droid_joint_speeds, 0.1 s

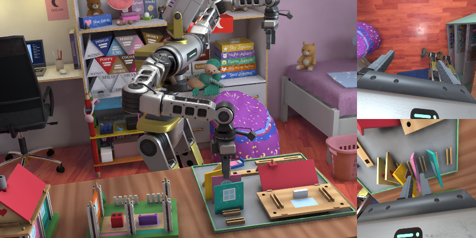R joints 64 82 -73 95 -94 82 -12, 387 -470 920, 0 0 -100, 42 -91 0, 20. L joints -5 118 15 100 119 -93 16, 363 420 1151, 0 0 -100, 0 -100 0, 110. Torso joints 439. Base. Camera 751 -1679 1608, -37 86 -36, 93 37 -6

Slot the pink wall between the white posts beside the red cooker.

[-0.09, -0.04, -0.04, -0.07, -0.03, -0.14, -0.02, 0.82, 0.01, -0.01, 0.00, 0.01, 0.00, 0.00, 0.00, 0.00, 0.000, 0.000, 0.000, 0.00]
